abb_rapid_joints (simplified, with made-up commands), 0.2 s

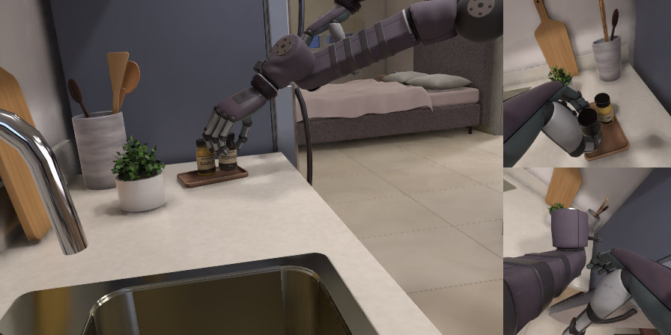R joints -27 21 -17 112 -55 22 54, 645 -165 215, 0 0 -100, 100 0 0, 114, tips 15 -24 137, 21 109 141, 4 109 141, -13 110 136, -28 111 118. L joints -33 89 -37 34 -22 34 89, 882 -73 73, 29 -24 -93, -82 -56 -12, 35, tips 15 -15 139, 21 -65 141, 4 -65 140, -12 -59 136, -27 -62 121. Torso joints 539. Camera 713 898 288, 11 -96 -27, -99 -10 -8
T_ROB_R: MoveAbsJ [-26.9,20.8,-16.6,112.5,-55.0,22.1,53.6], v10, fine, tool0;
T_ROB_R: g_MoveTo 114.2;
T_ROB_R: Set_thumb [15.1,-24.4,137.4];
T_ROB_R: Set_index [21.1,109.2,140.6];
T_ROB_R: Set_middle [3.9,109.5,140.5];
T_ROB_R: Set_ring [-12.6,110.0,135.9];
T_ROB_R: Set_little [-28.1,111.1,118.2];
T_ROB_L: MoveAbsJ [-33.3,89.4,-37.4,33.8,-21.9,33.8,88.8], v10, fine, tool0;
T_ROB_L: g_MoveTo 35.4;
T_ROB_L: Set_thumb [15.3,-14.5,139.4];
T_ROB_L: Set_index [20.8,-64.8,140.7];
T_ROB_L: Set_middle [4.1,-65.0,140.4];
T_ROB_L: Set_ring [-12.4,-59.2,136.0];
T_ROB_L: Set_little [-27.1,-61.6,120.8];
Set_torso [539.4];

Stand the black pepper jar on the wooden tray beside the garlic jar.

T_ROB_L: MoveAbsJ [-32.9,90.8,-37.5,32.6,-22.2,33.5,89.7], v50, fine, tool0;
T_ROB_L: g_MoveTo 20.6;
T_ROB_L: Set_thumb [16.3,-27.1,137.4];
T_ROB_L: Set_index [20.2,-57.6,138.7];
T_ROB_L: Set_middle [4.5,-59.1,138.0];
T_ROB_L: Set_ring [-12.4,-59.1,136.0];
